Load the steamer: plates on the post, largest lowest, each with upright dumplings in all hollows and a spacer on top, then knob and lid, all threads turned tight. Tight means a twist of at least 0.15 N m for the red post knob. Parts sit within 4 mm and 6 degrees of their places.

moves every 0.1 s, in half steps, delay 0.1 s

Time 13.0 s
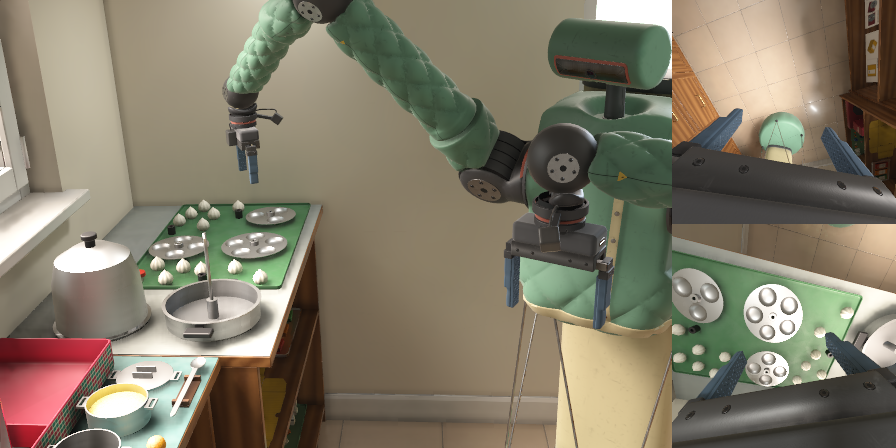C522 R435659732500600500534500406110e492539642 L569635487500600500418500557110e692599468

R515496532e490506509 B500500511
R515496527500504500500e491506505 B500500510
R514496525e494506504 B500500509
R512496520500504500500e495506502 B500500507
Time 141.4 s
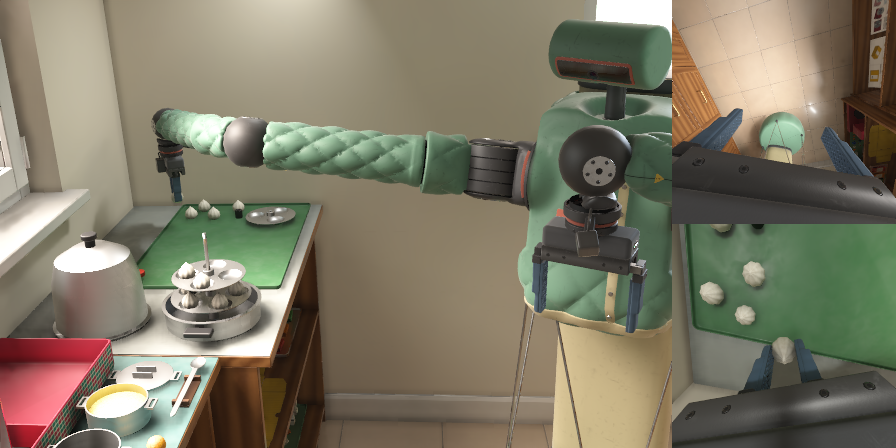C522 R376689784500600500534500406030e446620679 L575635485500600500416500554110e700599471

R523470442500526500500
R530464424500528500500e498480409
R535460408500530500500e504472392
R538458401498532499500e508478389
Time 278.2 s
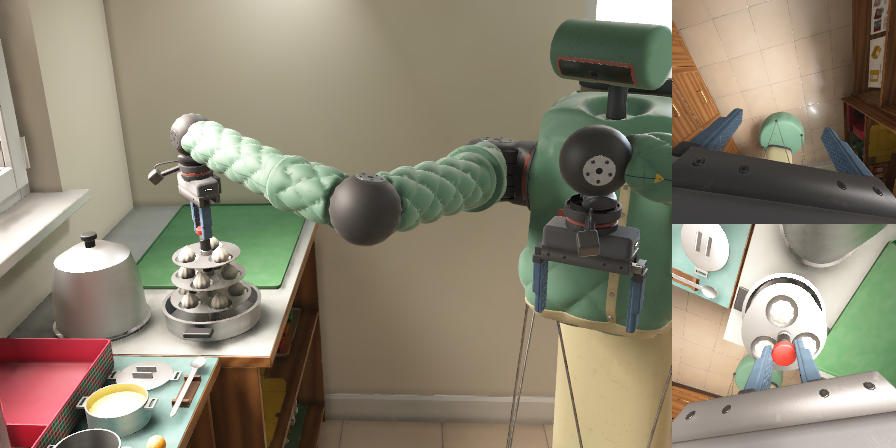C522 R420662642500600500473500596030e506617553 L575635485500600500416500554110e700598471

R505498504500606500500e497534497
R503498503500606500500
R503498503500600500500
R503498503500564500500
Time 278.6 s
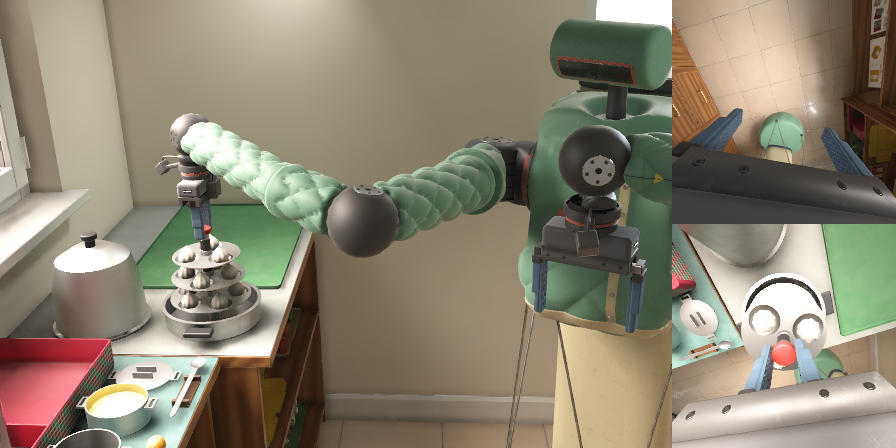C522 R420662642500600500547500588030e505623552 L575635485500600500416500554110e700598471

R503498503500524500500
hold
hold
R504498501498500499510
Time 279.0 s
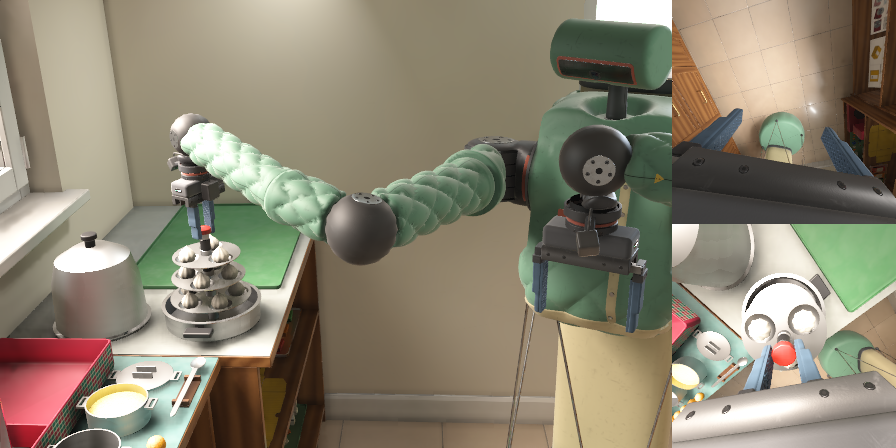C522 R420662642500600500556500583030e505624552 L575635485500600500416500554110e700598471

R504496501498494499508
R504496501500456500500e508490497
R504496501500418500500
R504496501500398500500
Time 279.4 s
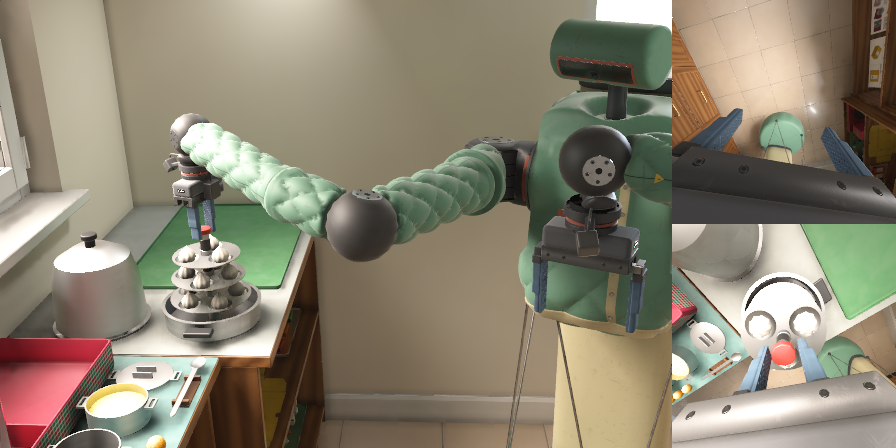C522 R421662642501600501520499598038e505621552 L575635485500600500416500554110e700598471

R501496503500394500500e510482496
R501498503500394500500
R501498503500394500500
R502498501498392499500e510480497
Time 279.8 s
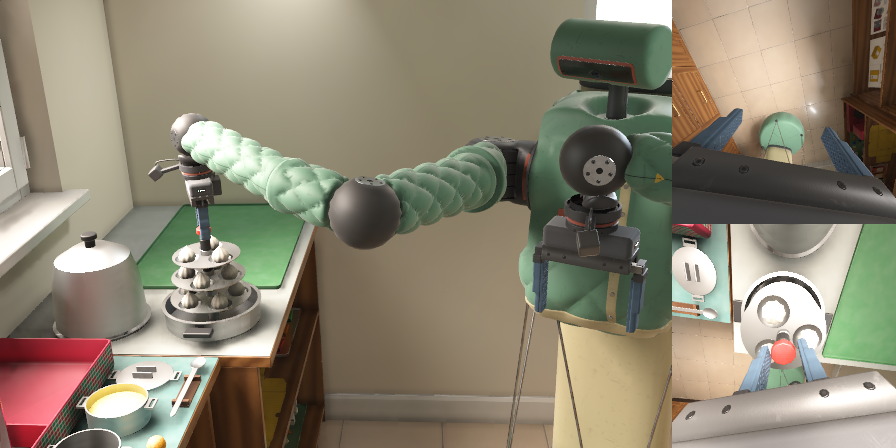C522 R421662642500600501455499589038e507616552 L575635485500600500416500554110e700598471

R500496500500394500500
R501496503500394500500e509478499
R501498503500394500500
R501496503500394500500e511472500
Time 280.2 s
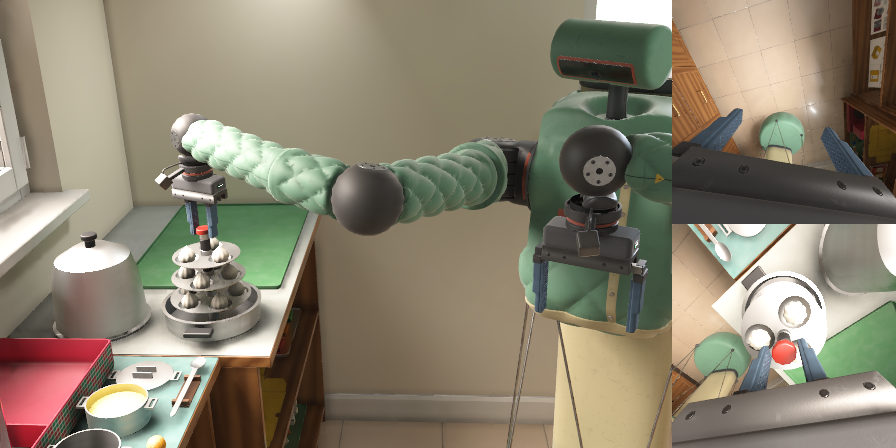C522 R421662642500600501403500522038e508610553 L575635485500600500416500554110e699598471

R502498501500394500500
R501496503500394500500e509470504
R501498503500394500500
R501498503498394499500
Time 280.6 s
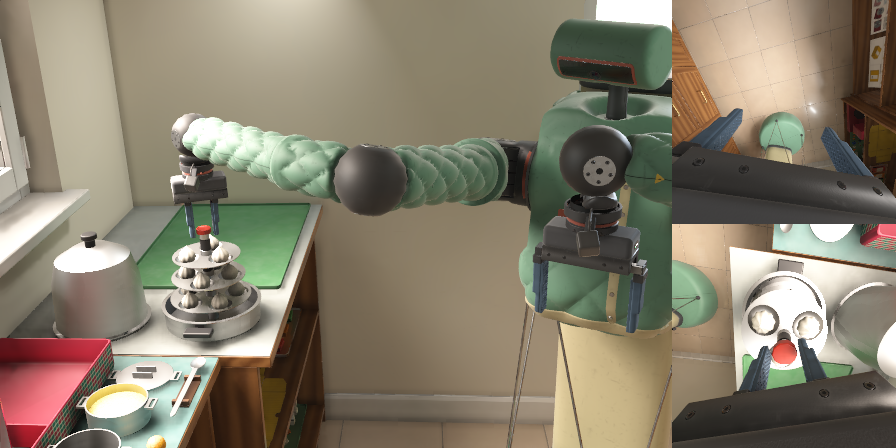C522 R421662642499600500410500457038e509602555 L575635485500600500416500554110e699598471

R501496503500394500500e509468506
R501496503500394500500
R502496501500394500500e508466507
R502498501500392500500
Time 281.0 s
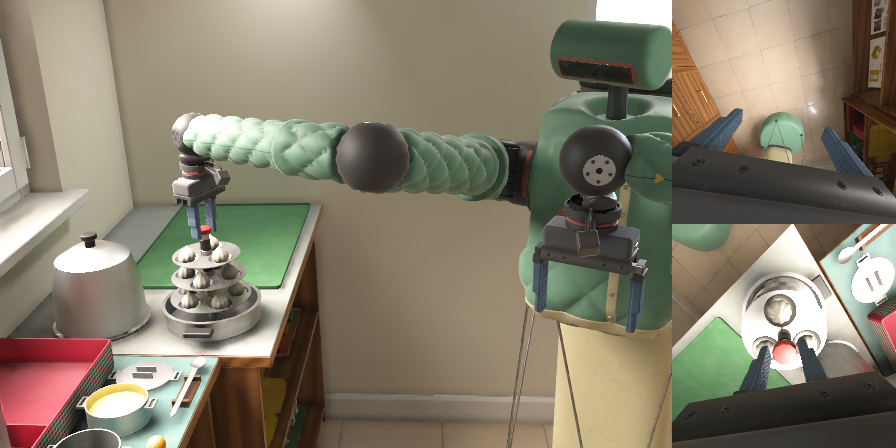C522 R421662642500600500475500403038e511593557 L575635485500600500416500554110e699598471

R502498501500394500500e508462512
R502498501500396500500
R501496503500392500500e507460516
R501496503500392500500
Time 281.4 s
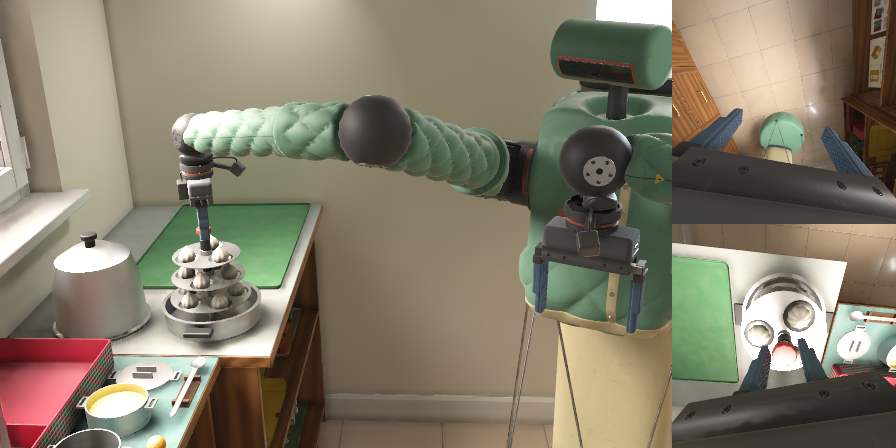C522 R421662642500600499550500413038e512583561 L575635485500600500416500554110e699598471

R501498503500394500500e508460518
R500498500500396500500
R502496501500396500500e506456524
R501496503500392500500
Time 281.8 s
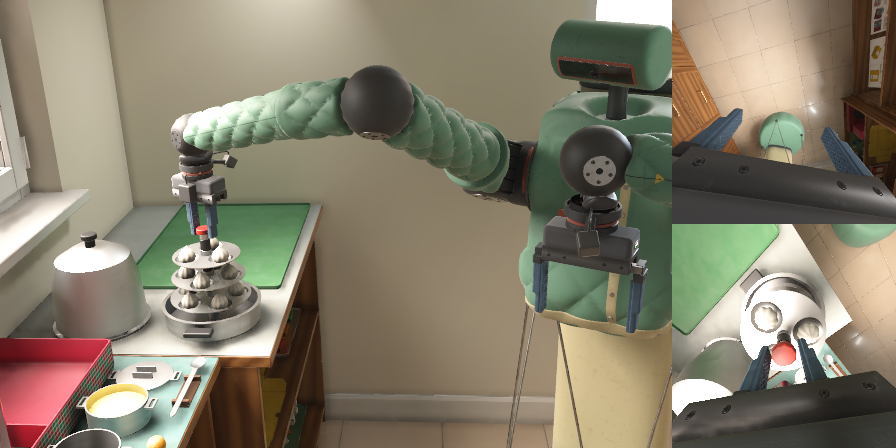C522 R421662642500600500593499463038e514572566 L575635485500600500416500554110e699598471

R501498503500400500500
R501498503500436500500
hold
hold
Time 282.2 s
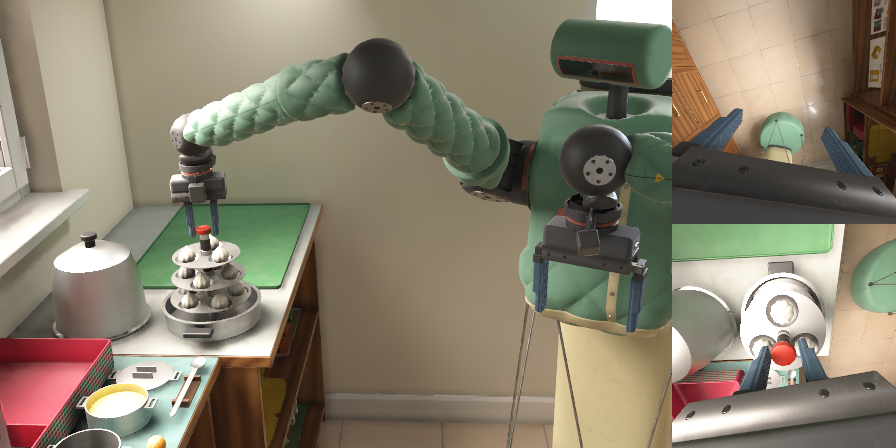C522 R421662642501600500600499510038e514566571 L575635485500600500416500554110e699598471

R502498501500500500462
hold
hold
hold
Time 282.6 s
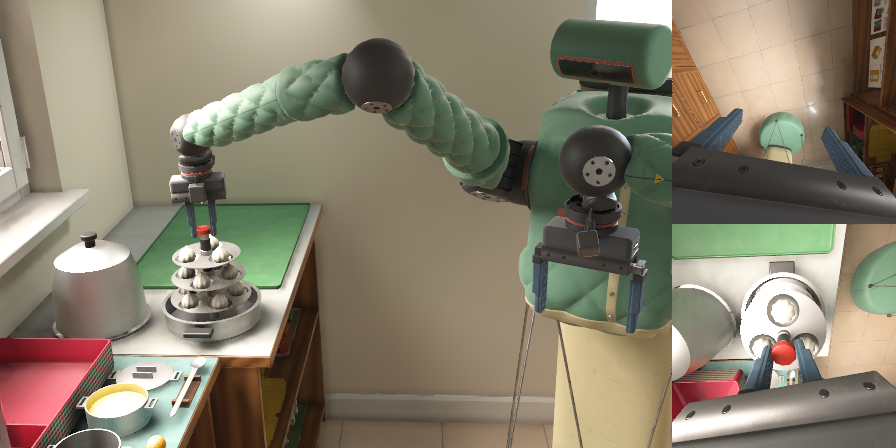C522 R421662642501600500600499510030e514566570 L575635485500600500416500554110e699598471

R501496503500508500500e500508496
R501498503500544500500e497528481
R501498503499582502500
R501498503500602500500
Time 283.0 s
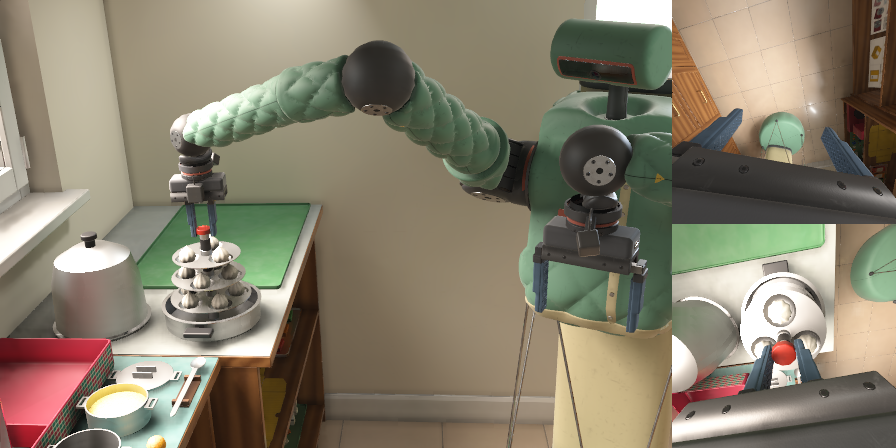C522 R421662642500600499596499471030e514569568 L575635485500600500416500554110e700598471

R501498503500608500500e492568460
R501498503502606501500
R501498503502606501500e494564467
R501498503502608501500
